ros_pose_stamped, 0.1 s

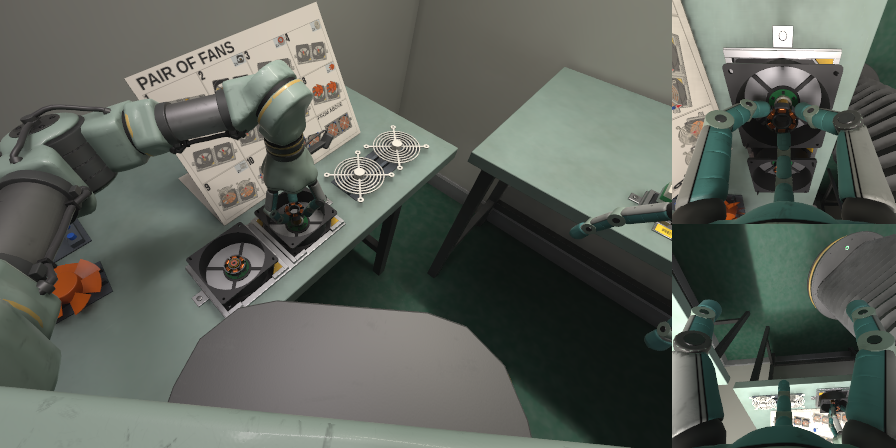R 297 -356 195, 0 0 -100, -24 97 0, 142, tips 0 -82 147, 71 41 147, -71 41 147. L 468 115 58, 0 0 -100, -16 -99 0, 35, tips 0 23 146, 23 -14 147, -24 -14 147. Base. Camera 97 5 543, 57 5 -82, 8 -100 0
right_pose: {position: {x: 0.2972, y: -0.3562, z: 0.1950}, orientation: {x: -0.119, y: 0.993, z: 0.000, w: 0.001}}
right_gripper: {position: 0.1421}
right_thumb: {thumb_x: 0.0000, thumb_y: -0.0818, thumb_z: 0.1467}
right_index: {index_x: 0.0707, index_y: 0.0408, index_z: 0.1467}
right_middle: {middle_x: -0.0707, middle_y: 0.0408, middle_z: 0.1467}
left_pose: {position: {x: 0.4681, y: 0.1151, z: 0.0578}, orientation: {x: -0.997, y: 0.083, z: 0.000, w: 0.001}}
left_gripper: {position: 0.0354}
left_thumb: {thumb_x: 0.0000, thumb_y: 0.0229, thumb_z: 0.1465}
left_index: {index_x: 0.0228, index_y: -0.0135, index_z: 0.1467}
left_middle: {middle_x: -0.0240, middle_y: -0.0139, middle_z: 0.1467}
base: {forward: 0.0000, left: 0.0000, turn_left: 0.000}

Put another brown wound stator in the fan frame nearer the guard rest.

right_pose: {position: {x: 0.2973, y: -0.3563, z: 0.1949}, orientation: {x: -0.119, y: 0.993, z: -0.001, w: 0.001}}
left_pose: {position: {x: 0.4680, y: 0.1152, z: 0.0579}, orientation: {x: -0.997, y: 0.083, z: 0.000, w: 0.001}}
left_gripper: {position: 0.0209}
left_thumb: {thumb_x: 0.0000, thumb_y: 0.0189, thumb_z: 0.1452}
left_index: {index_x: 0.0165, index_y: -0.0099, index_z: 0.1447}
left_middle: {middle_x: -0.0172, middle_y: -0.0115, middle_z: 0.1447}
base: {forward: 0.0001, left: -0.0001, turn_left: 0.000}
